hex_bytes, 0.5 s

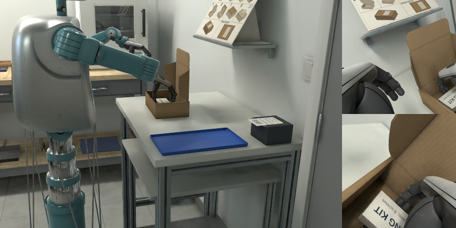R -31 483 1721, 0 100 0, 96 0 26, 63, tips 15 7 125, 21 86 125, 5 85 126. L -149 329 1887, 27 88 -40, -96 26 -8, 44, tips 15 -18 124, 21 -76 125, 4 -78 125. Base. Camera 1442, 0 30 95, 100 -1 0

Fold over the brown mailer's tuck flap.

80180072680080080057080481080180080080080080080080080080080080080086E7F489481A8007958108007CC810800800800
